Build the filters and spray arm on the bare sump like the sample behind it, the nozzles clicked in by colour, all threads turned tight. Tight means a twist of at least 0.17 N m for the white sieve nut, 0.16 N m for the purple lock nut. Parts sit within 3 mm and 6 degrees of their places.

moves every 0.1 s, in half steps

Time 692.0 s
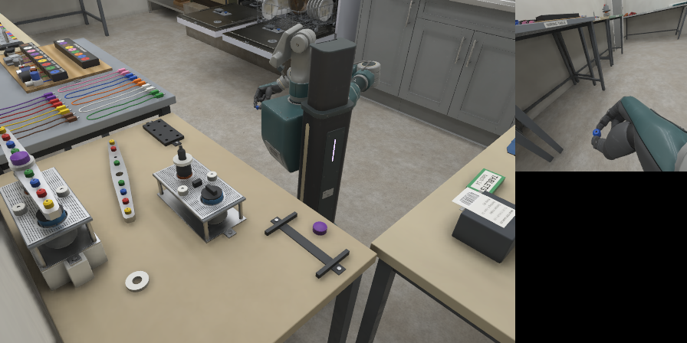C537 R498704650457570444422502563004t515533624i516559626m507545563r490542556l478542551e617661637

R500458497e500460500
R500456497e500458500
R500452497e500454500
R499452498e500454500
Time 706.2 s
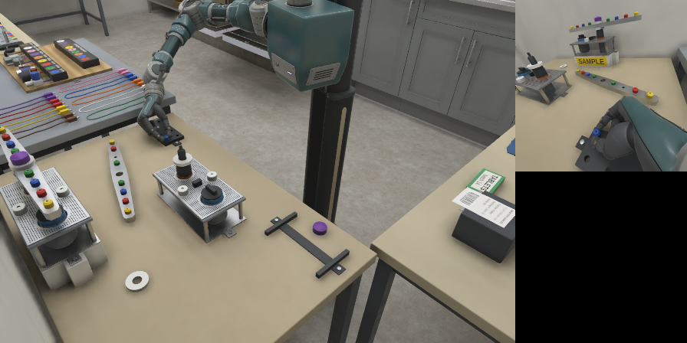C537 R424655505554571454435500424004t516533625i516559626m507544568r490542560l479541554e442593617

Rt501500500i500501500
Rt500499500
R504498499t500498500i500502500
Rt500498500i500502500
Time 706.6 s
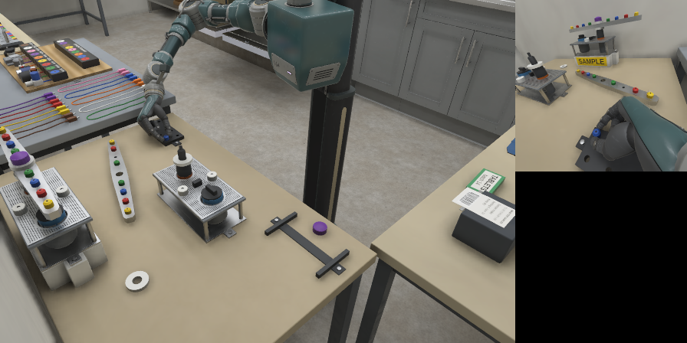C537 R424655505554571454435500424007t516531625i516561626m507544568r490542560l479541554e442593617

Rt500497500i500503500
Ri499504500m500500502r500500502l500500502
Rm500499503r500498503l500498503
Rt499500500m500499504r500498503
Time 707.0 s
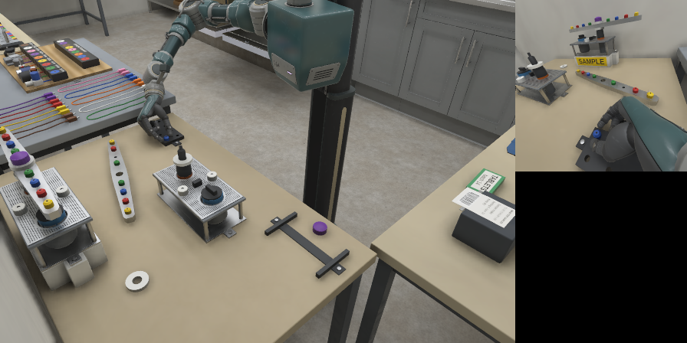C537 R424655505554571454435500424011t516528625i515565626m507543571r490540562l478539557e442593617

Rm500499503r500499503l501499503
hold
Ri500499500m499500502r500500502
R502498499r500500502l500500501
Rm500501502
Rm500501501
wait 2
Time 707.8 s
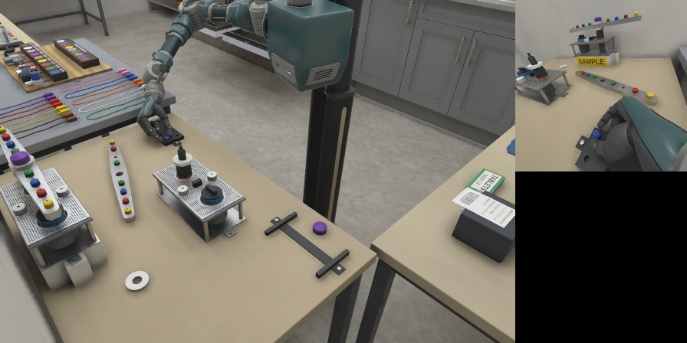C537 R424655505554571454435500424010t515529625i515565626m506543574r490540566l478539559e442593617

R503482498t500496500i500504500
R503470498502498503500
R505470496509492511500i500504500
R505482496516488520500
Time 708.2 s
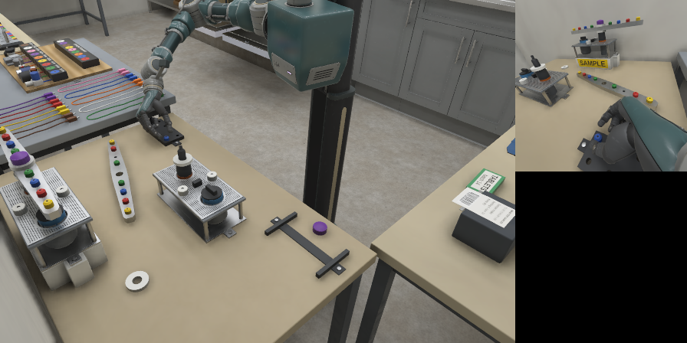C537 R424651505552573457436500423016t515525625i515568626m506544574r490540566l478539559e442590617

R505488493520484528500
R506488495522484531500e485466484
R506488495522482531500
R506490495519482531500
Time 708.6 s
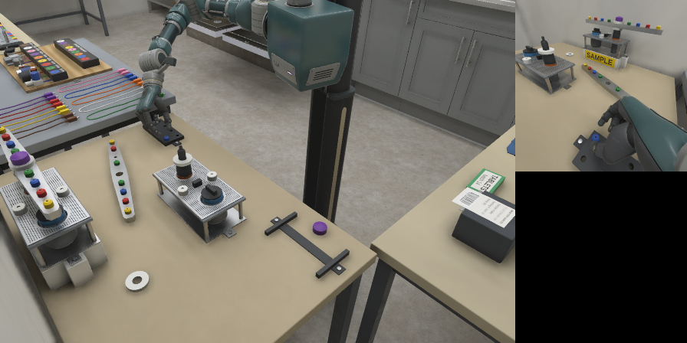C537 R424649505539588474446500416016t515525625i515569626m506544574r490540566l478539559e439584614

R509492495519482531500
R512492496518484532500
R512492496518484532500
R512496496516484533500
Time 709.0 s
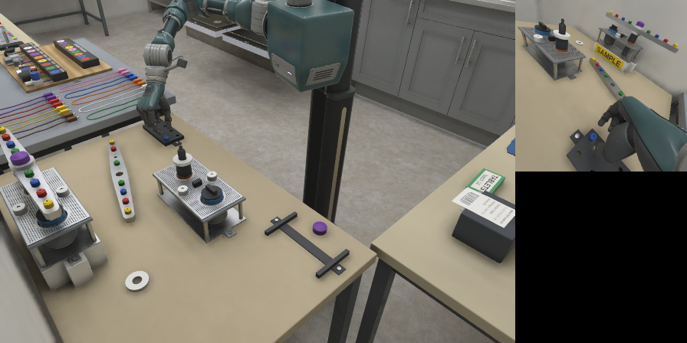C537 R425648505521597490456500410016t515525625i515569626m506544574r490540566l478539559e437580611

R515498496516482533500
R513500497512484531500
R510498497508490519500
R506500498503496508500
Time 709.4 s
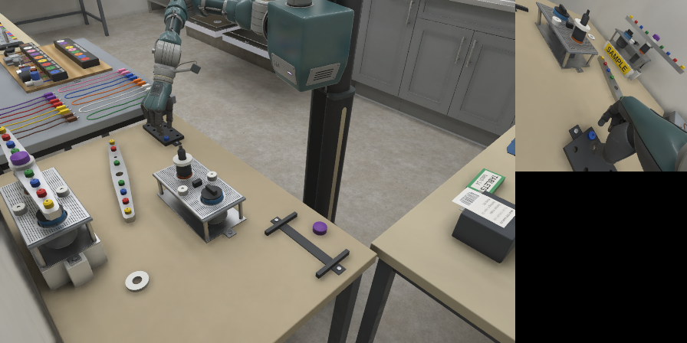C537 R426648505501600499465500406016t515525625i515569626m506544574r490540566l478539559e435579608

hold
hold
hold
R503498500
Rt500498500i500502500m500500501
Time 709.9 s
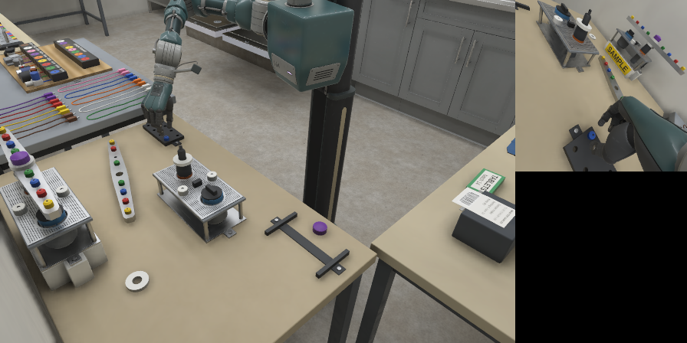C537 R426648505500600500466500406017t515525625i515569626m506544574r490540566l478539559e435579608

Rt500491501i501511501m499501511
Rt500478501i503524501m499509532
Rt500469499i506527500m498538547
Rt501472497i504525497m500559538
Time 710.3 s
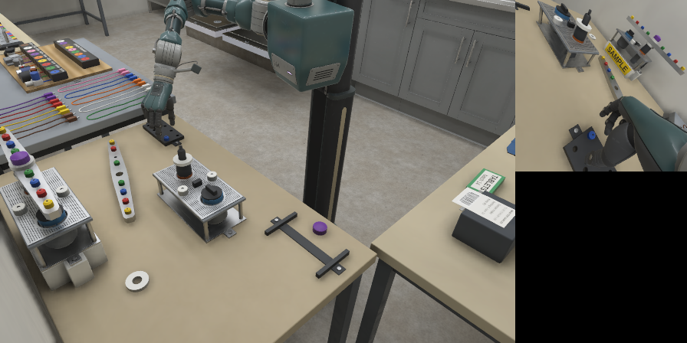C537 R426648505500600500466500406064t515500626i520595627m505563616r490540566l478539559e435579608

Ri505515497m501548519
Rm502531503
hold
Rt500499500
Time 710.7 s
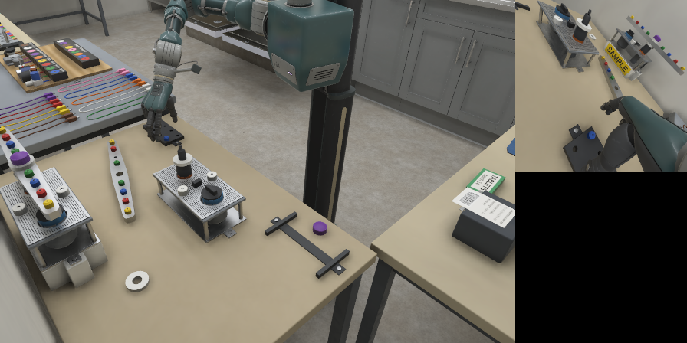C537 R426648505500600500466500406096t515488623i523606624m507606625r490540566l478539559e435579608

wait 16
Rt500503501i500498501
R502502499t500511501i500490501m500494500
R502504499t500516501i500485501m500488500
R502506499m500488500
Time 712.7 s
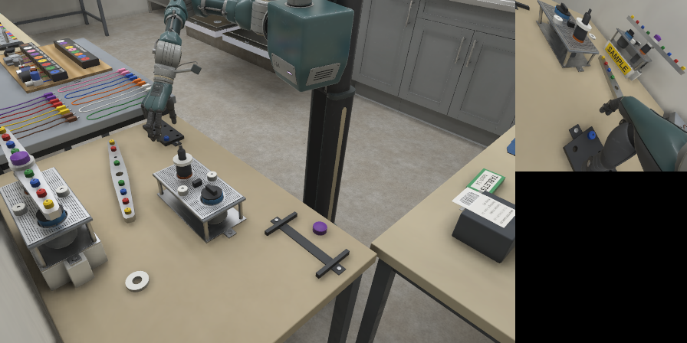C537 R426649505501600500466500406085t515498625i523596626m507601625r490540566l478539559e435579608

R502506499t500511500i501490500m500488500
R503506498t500512500i500488500m500488500
R503504498t500515500i500488500m500488500
R503504500t500513500i500489500m500488500
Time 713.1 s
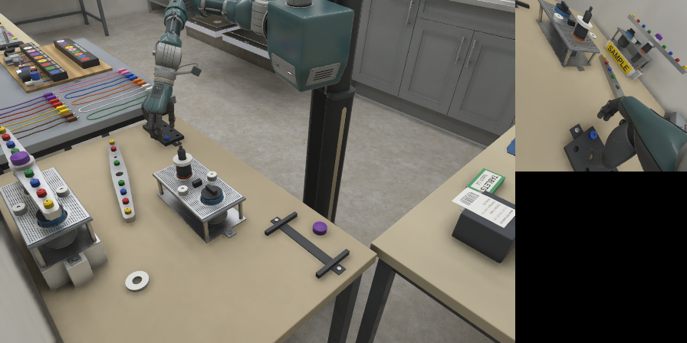C537 R426650504501600500466500406055t515513625i523581625m507585625r490540566l478539559e435580607

R503506500t500510500i500488500m500488500
R503506500t500509500i500488500m500488500
R502506499i500494500m500489500
R502504499t500503500i500496500m500495500
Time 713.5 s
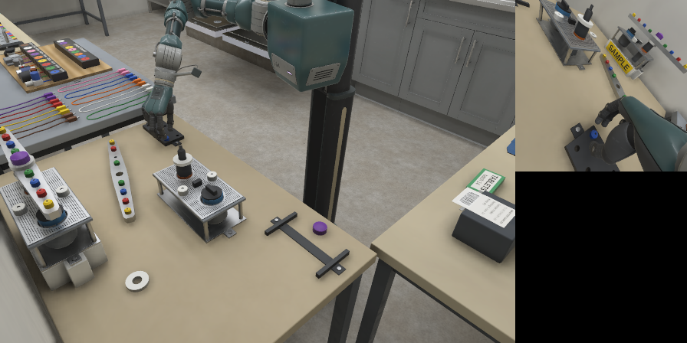C537 R426651504501600500466500406030t515525625i524568626m507571626r490540566l478539559e435580607

R502504499
R502504499t500510497i499493498m500496498r500500499l501500499
R502506499t500503499i500498499m500498499r501500500l501500500
R503506498t501510498i500495499m500494499r500500498l500500499
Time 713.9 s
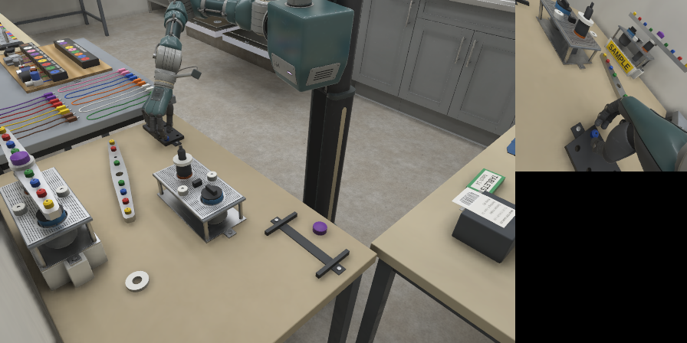C537 R426652504501600500466500406019t515531623i523563624m507566624r490540565l479539559e435581607

R503504498t500498501i500502501m500500501r500500501l500500501e499496498
R502504499t500505499i500498500m500497499r500500499l500500499
R502504499t499494502i500504501m500503501r500500501l500500501
R504506499
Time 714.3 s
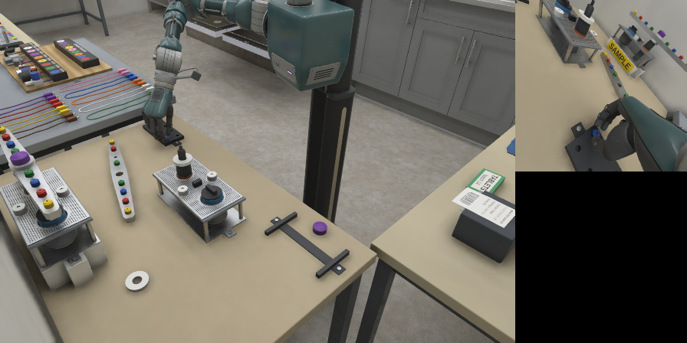C537 R426654504501600500466500406016t515533623i523563625m507564624r490540565l479539559e434581606

R504506499
R502504499t500497500
R502504499
hold
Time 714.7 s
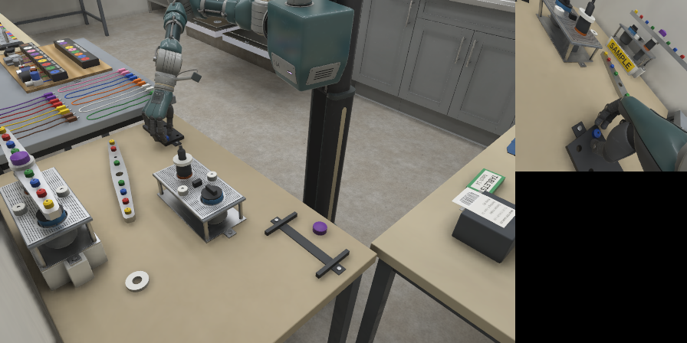C537 R426655504500600500466500406025t515527624i523567626m507567625r490540566l478539560e434581606

hold
hold
R503502500
R503504500
hold
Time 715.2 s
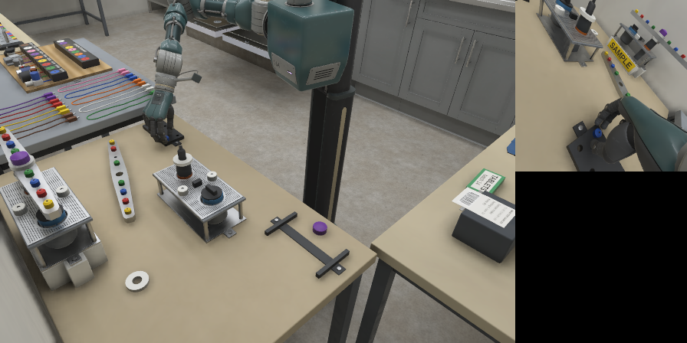C537 R426655504501600500466500406025t515527624i523567626m507567625r490540566l478539560e434582606

hold
Rt500505500m500495500
hold
Ri500499500m500494500
Rt500504500m500500499
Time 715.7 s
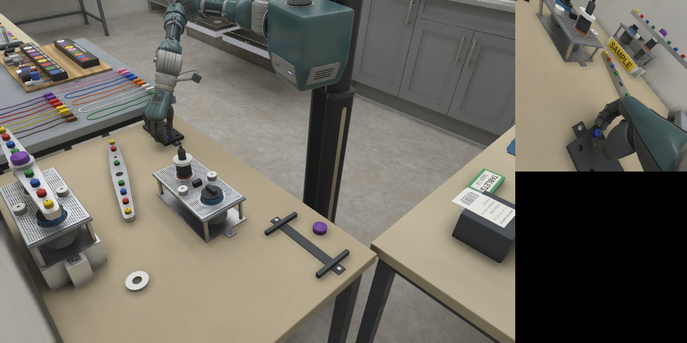C537 R426655504500600500466500406020t515531624i523567626m507565626r490540566l478539560e434582606

Rt500504500
Rt500505500
Rt500501500i500498500m500498500
Rt501504498i500496499m500496499r500500499l501500499
Rt501506498i500495499r500500497l501500497
Rm500497499
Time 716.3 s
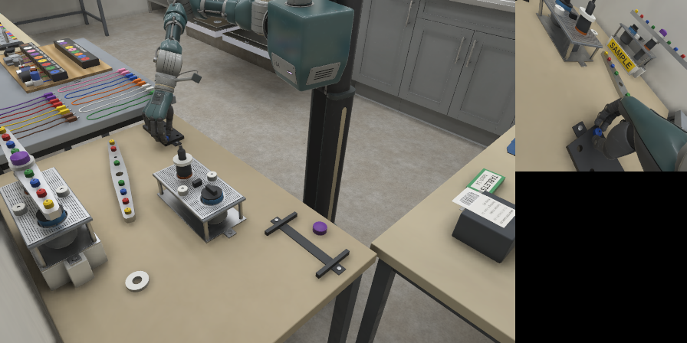C537 R426655504500600500466500406014t515535623i524566626m507562624r490540565l479539559e434582606

Rr500500497
Rt500503499r500500497l500500498
hold
Rr500501498l500501498
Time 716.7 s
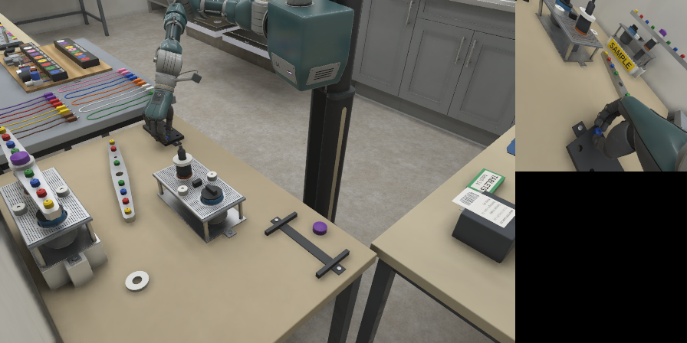C537 R426655504500600499466500406013t515536623i524566626m507562624r490540561l479539555e434582606

hold
Rt500502500
Rt500498500i500497499m500501500r500500502l500500502
R504500499t500494501i500499500m500503501r500500504l500500503
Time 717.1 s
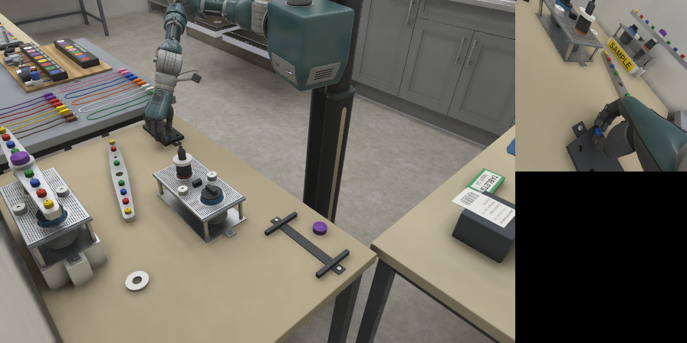C537 R426655504500600500466500406013t515535624i524564625m507562624r490541561l479540555e434582606

Rt500493501m500504501r500500504l500500503
Rt500494501r500500504
Ri500502500l500500502
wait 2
Rl500499501
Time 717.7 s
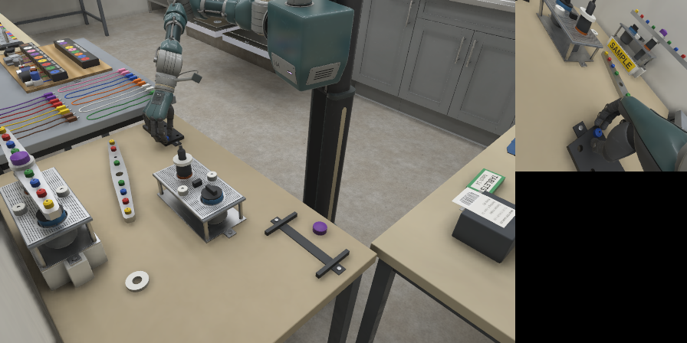C537 R426655504501600500466500406022t515528624i524566625m507565625r490541566l478539560e434582606

Rt500498500
Ri500499500
Rl501500500
hold
hold
R502498499
hold
Rt500501500
R502498499
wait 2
Rt500503500i500498500m500497500
Rt500505500i500495500m500495500
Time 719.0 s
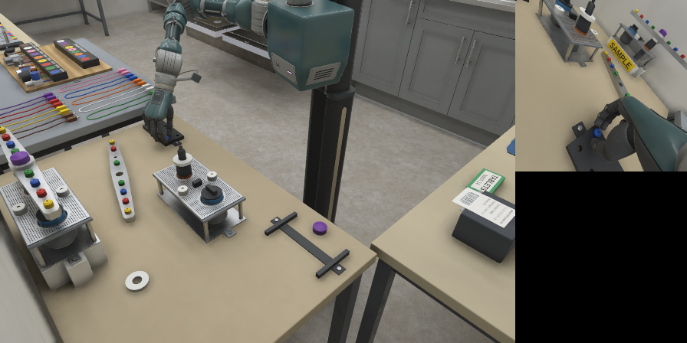C537 R426655504501600500466500406021t515529624i524565625m507565625r490541566l479539560e434581606

Rm500495500
Rt500505500i500495500m500494500
Rt500501500i500499500m500499500
Rt500505499i500498500m499497499r500500499l500500499
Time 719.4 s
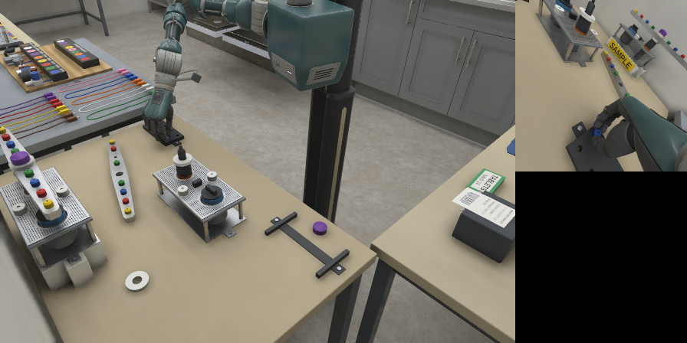C537 R426655504500600500466500406011t515533625i524560625m507560626r490541566l479539560e434581606

Rt501509497i499496499m499496498r500500497l500500497
Rt501510497i499495498
Ri499494498m500495498r500500497
Rr500500497l501501498
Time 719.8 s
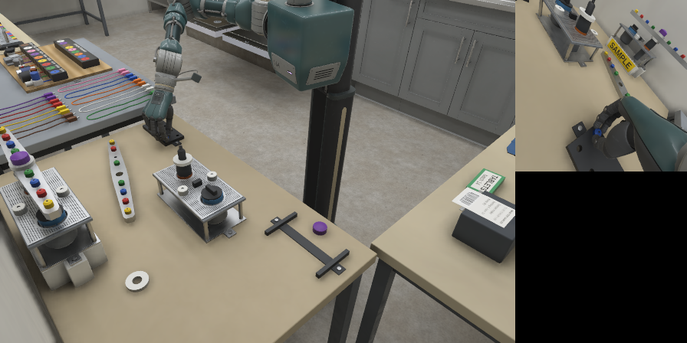C537 R426655504501600500466500406008t515535624i524559625m506558625r490540563l479539557e434581606

Rt500505499i499497499m500497499l501501498
Rr500500497l500501498
Rr500500497l500500498
Rt500506498l500500498
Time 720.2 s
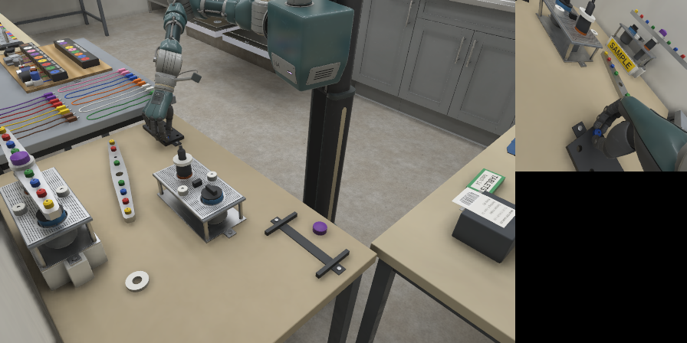C537 R426655504501600500466500406009t515535624i523559625m506558625r491540559l479540554e434581606

R502494499
R500486497i500497499r499501499l500501499
R494476492501502502500
R482472484501506502500
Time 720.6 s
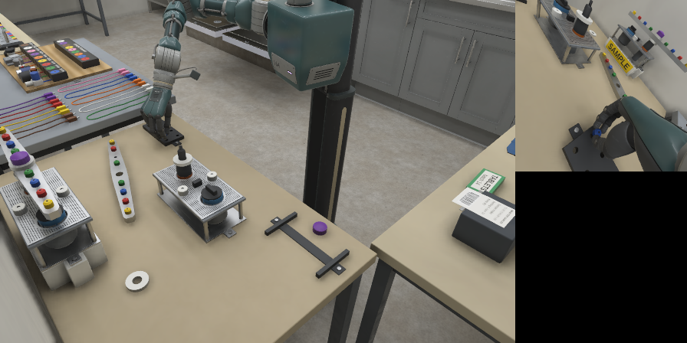C537 R425652503500600500465500406009t515535624i524558625m506558625r490541558l478541553e434580606

R456480464500510500500r500501499
R430490448500516500500e472490443
R416498436500520500500e468490431
R414498433500520503500t500507498r500501499l500500499
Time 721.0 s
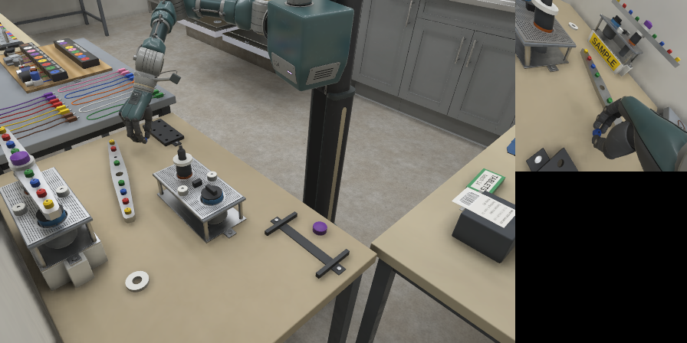C537 R410650492501600500454500411009t515535624i524558625m506558625r490542558l478541553e429578595

R416498436500520503500t500508498i499496499m500496498
R420500441500518500500t500509497
R437502453500516500500r500501499l500501499
R458504467500510503500e491500456
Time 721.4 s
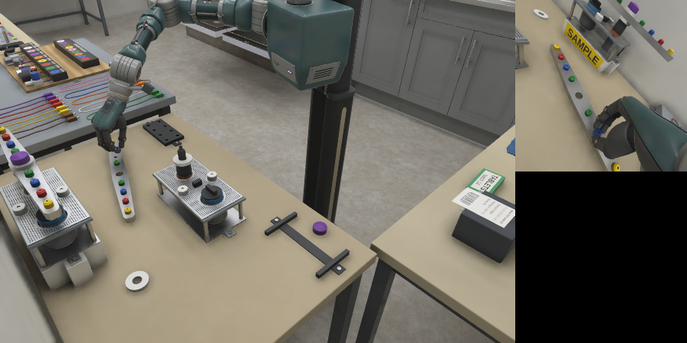C537 R396650482501600500445501417008t515535624i524558625m506558625r490543557l478541552e424579581

R480502485500506503500i499495498m500495498e497498480
R495498494
hold
hold
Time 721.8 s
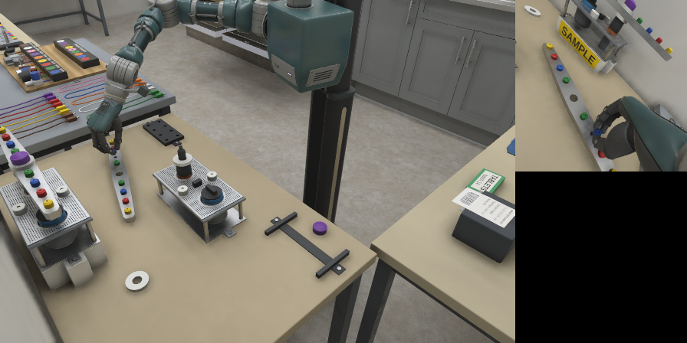C537 R393650480500600500442500418008t515535624i524558625m506558625r490543556l478542551e424579578

R501502494511500494500
R501504489520500489500t500507498i499497499m500497499
R501502489517498492500
R505502496508500497500t500506498
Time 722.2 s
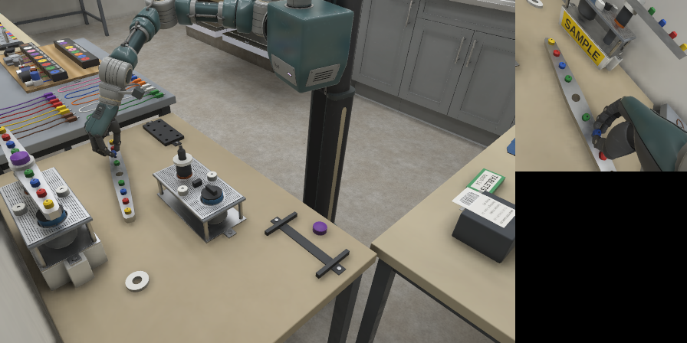C537 R393651478506599510443511418008t515535624i523558625m506558625r490543556l478542551e423578572

R502502503t500506499r500500501l501499501
R504502502500500500500i500497500m500497499r500499501
R502504499i500498500
Rr500499501l500500501
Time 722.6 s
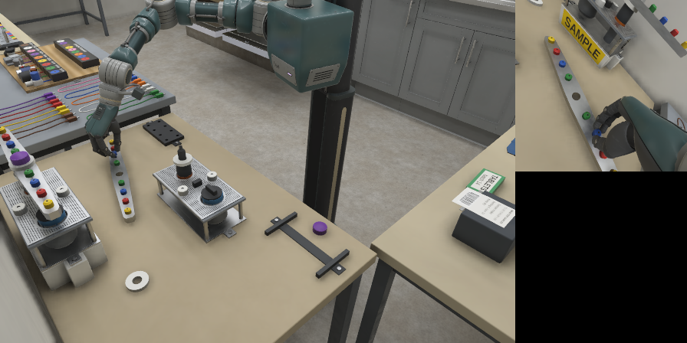C537 R393652479506599510443512419009t515535624i524558626m506558625r490542557l478541552e423578572

Rt501505498
hold
R503500500
hold
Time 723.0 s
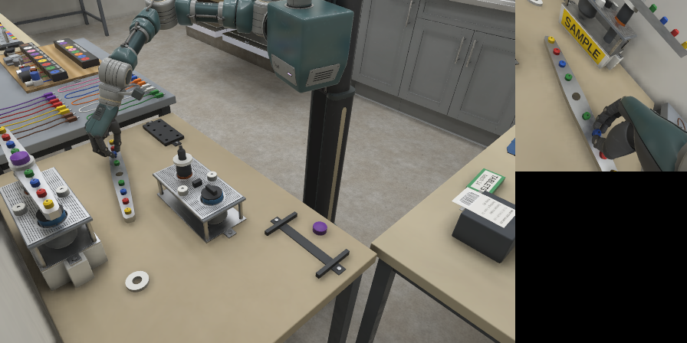C537 R393652479506599510443511419008t515535624i524558626m506558625r490542558l478541553e423578572

Rt500503499m500498499r500500501l501499501
Rr500500502
R504500499500500503500l501499502
R506500501498500507500
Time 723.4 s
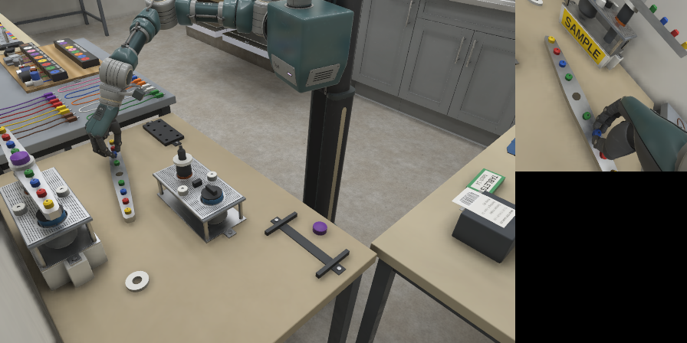C537 R393652479505599510443511419009t515534624i524558625m506558625r490542560l479540554e423578572

R506500501496500508500
hold
hold
hold
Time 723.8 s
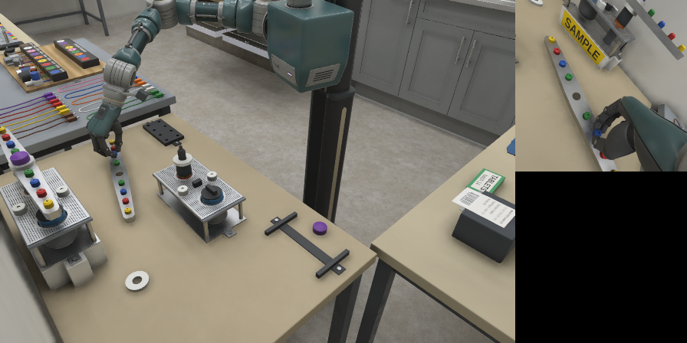C537 R393652479502600508443508418009t515534624i524558625m506558625r490542560l479540555e423578573

Rt500502500i500499500m500499500
Rt500501500i500501500m500499500
Rt500499500m500501500
Rt500498500i500502500m500502500
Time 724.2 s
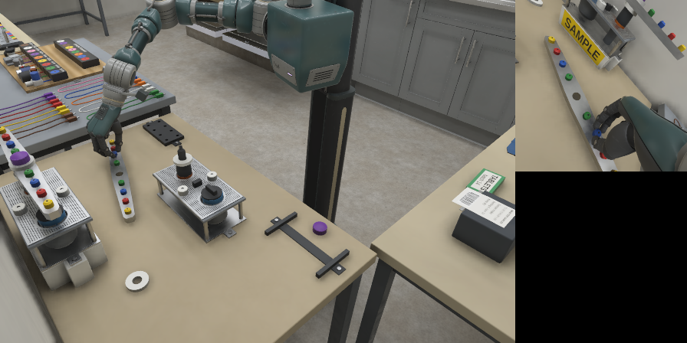C537 R393652479502600508443508418011t515533624i524559625m506559625r490542560l479540555e423578573

hold
hold
Ri500502500m500502500r500500501l500500501
Rr500499503l500500502
Rr500499504l500500503
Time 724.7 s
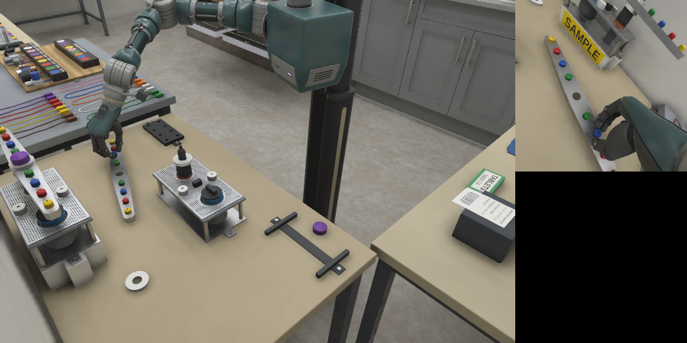C537 R393652479502600508443508418015t515532624i524561626m506562625r490542561l479540555e423578573

R503498500r500498503l500500502
Rr500499503l500500502
hold
hold
R502496499l500499501
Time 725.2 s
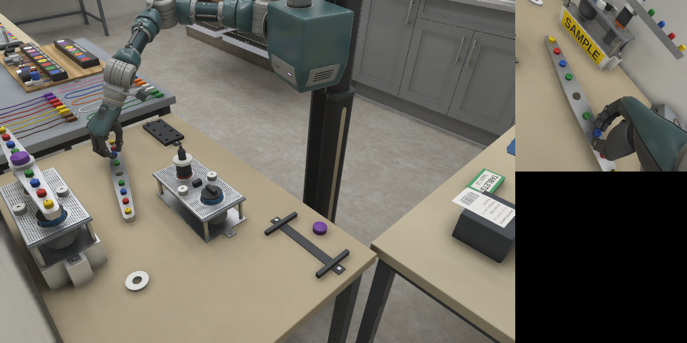C537 R393652479502600508443508418015t515532624i524562626m506562625r490540565l478540558e423578573

R503494500498500501500
R503492500494500502500
R503494500491500502500
R503496500490500503500
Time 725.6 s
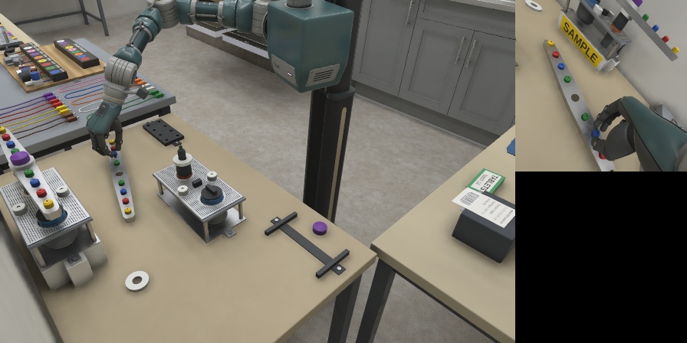C537 R393651479501600504443504418015t515532624i524562626m506562625r490540565l478539559e423578575

R502498503491500502500
hold
R503498500497500500500
hold
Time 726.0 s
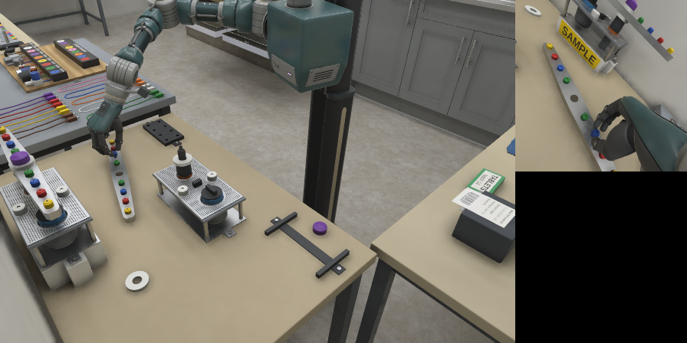C537 R393651479500600500443500418015t515532624i524562626m506562625r490540565l478539559e424579577

hold
Rt500503500i500497500m500497500
R502500499t500505500i500494500m500495500
Rm500495500
Rt500504500i500494500m500494500
